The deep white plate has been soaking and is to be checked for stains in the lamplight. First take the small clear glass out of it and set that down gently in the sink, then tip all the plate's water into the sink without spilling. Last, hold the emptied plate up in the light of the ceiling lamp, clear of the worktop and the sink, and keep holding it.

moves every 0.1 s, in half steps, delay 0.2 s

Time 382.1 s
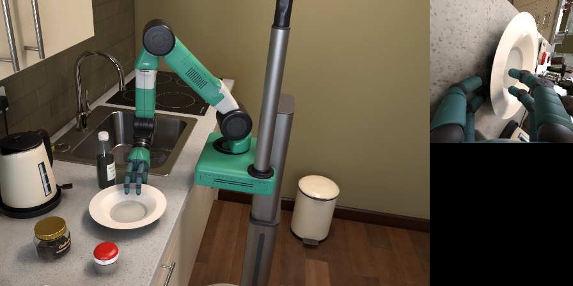C528 R447687514497562421497421439025t519479647i518520646m482520647r482480647e461574565

hold
Rt500505500m500494500r500506500
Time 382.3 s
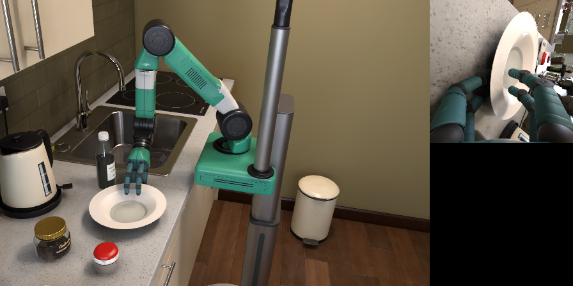C528 R447687514497562421497421439025t519479647i518520646m482520647r482480647e461574565

Rt500505500i500495500m500494500r500506500
Rt500505500i500495500m500494500r500506500
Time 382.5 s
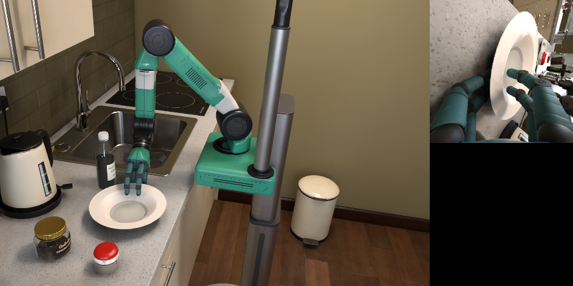C528 R447687514497561421497421439017t519484647i518517646m482516647r482484647e461574565

Rt500505500i500495500m500494500r500506500
Rt500505500i500495500m500494500r500506500
